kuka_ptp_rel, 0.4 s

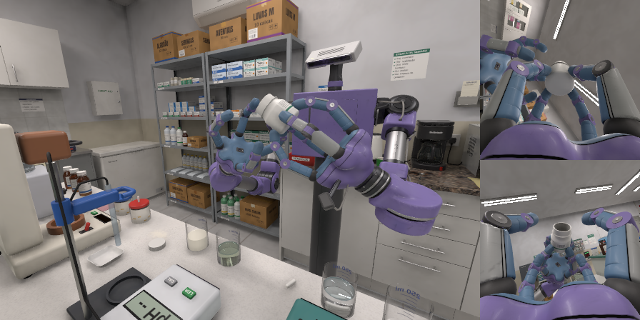R joints 25 -1 91 141 -61 86, 694 -79 405, 36 65 68, 64 36 -68, 116, tips 0 -68 179, 68 0 179, 0 68 179, -68 0 179. L joints 42 -3 69 -86 86 -28, 717 7 414, 8 -81 57, 94 25 23, 52, tips 0 36 178, 36 0 178, 0 -36 178, -35 0 178. Camera 1162 152 446, -84 -50 -24, -50 86 -3

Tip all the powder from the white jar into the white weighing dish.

R: PTP_REL {A1 3.50, A2 -4.24, A3 -1.79, A4 -3.78, A5 3.62, A6 2.72}
R: GRIP(115.8)
L: PTP_REL {A1 0.03, A2 0.01, A3 -0.07, A4 0.02, A5 0.02, A6 -0.04}
L: GRIP(36.8)
